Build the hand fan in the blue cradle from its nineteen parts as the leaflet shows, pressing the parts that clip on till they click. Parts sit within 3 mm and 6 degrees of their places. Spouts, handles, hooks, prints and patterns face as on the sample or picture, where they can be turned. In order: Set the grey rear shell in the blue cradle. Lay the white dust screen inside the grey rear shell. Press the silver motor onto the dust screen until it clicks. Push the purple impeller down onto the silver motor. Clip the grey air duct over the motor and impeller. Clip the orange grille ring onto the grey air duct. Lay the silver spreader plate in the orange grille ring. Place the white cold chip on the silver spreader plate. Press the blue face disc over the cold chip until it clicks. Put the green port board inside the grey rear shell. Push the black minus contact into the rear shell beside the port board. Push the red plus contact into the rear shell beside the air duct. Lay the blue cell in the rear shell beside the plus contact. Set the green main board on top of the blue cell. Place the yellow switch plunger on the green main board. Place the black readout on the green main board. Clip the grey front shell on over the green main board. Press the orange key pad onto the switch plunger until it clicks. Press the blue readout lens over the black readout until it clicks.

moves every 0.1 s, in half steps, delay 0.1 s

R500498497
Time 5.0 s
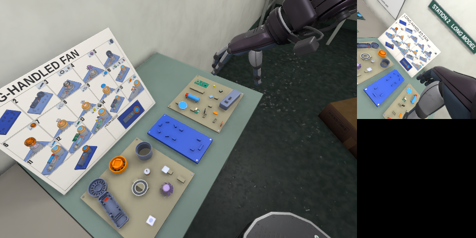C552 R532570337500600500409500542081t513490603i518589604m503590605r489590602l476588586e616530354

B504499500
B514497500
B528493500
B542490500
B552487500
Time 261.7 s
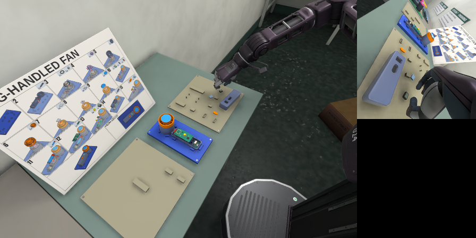C552 R541635395487597522412500452010t515524590i514555592m505536562r491534555l482533549e624564409

R500520497
R500510497
hold
hold
hold
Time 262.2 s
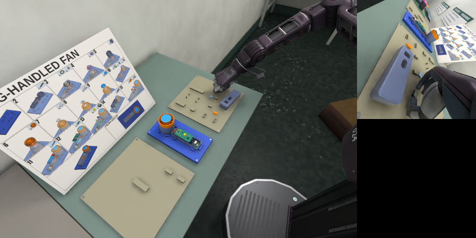C552 R541639395487597522413500451010t515524590i514555592m505536562r491534555l482533549e623565409

Rt500505500i501495500l501499501
hold
Ri501495500
Ri500495500
Rt500497500i500499500
Rt500500498i500497498r500500499l500500499
Rt501502498m500500498r500500497l500500498
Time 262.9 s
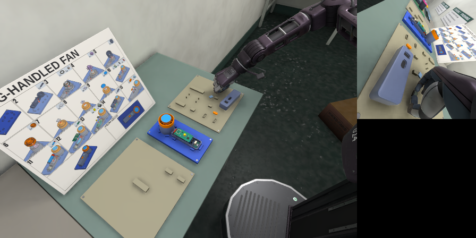C552 R541639395487597522413500451004t514526591i515550592m505536562r491534555l482533550e623565409

Rt501504498i501495498m501500497
Rl501500498
Rt500505499i501495498m500500497r500500498l501500498
Rt500506498i501494497r500500498
Rm500500497r500500498l500500498
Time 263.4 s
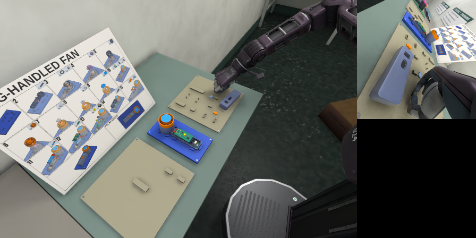C552 R541639395487597522413500451003t515527590i516549592m505536558r492534552l483533547e623565409

Rr500500498l500500498
R499498498
R499492498m500500498r500501498l500501498
R498484497
R487474482503492500500
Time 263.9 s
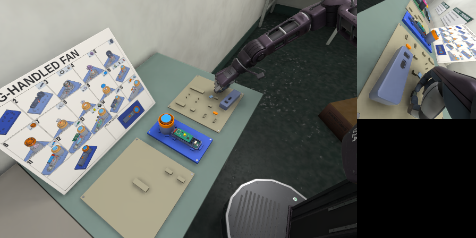C552 R541638395487597522413500451003t514527590i516548591m506536555r492534549l482533544e624564409

R474466464503486500500t501505498i501495498m500501499r500501498l500501499
R455466441501484502500t500503499i500497499r500501499
R442472424501484502500t501503499m500501501r500501500l500501501
R432480414501484502500m500500502r500500502l500500502
R429484410503482500500m500500502
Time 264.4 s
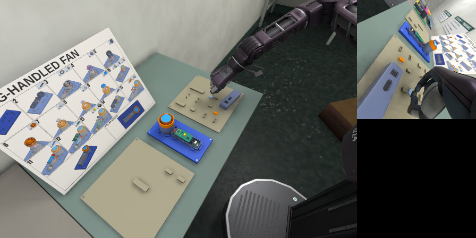C552 R532631383484596522419500442004t515527590i515548592m506537554r492535548l482535544e612562408

R431484412501482502500t500503499m500500502
R432486411501482502500
R433484412502482503500e410492469
R431484412502482503500e407486461
R431484412501484502500e411488456
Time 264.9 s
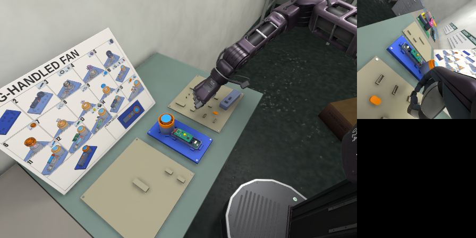C552 R514628362480596521429500430004t515527590i515548592m506537556r492535550l482534545e589561401

R431486412501484502500
R436490416501484502500
R441494422500484503500
R459502444500486503500t500504498r500500501
R478510469502490503500t500503499
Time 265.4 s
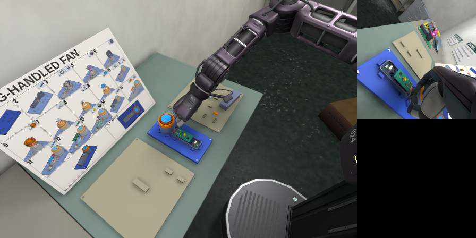C552 R498625342476595518439500421004t515527590i515548592m506537556r492535550l482534545e571561390

R492510489501494502500
hold
hold
hold
R503510498
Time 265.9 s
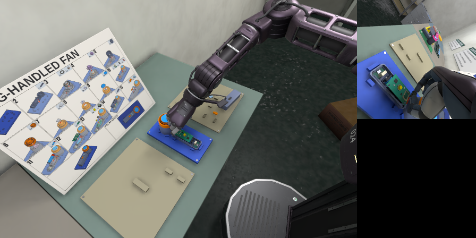C552 R496627340475595518442500419004t514527591i515548592m506537556r492535550l482534545e569562388

R503520498
R502522499
R500514497
R500508497
R500508497
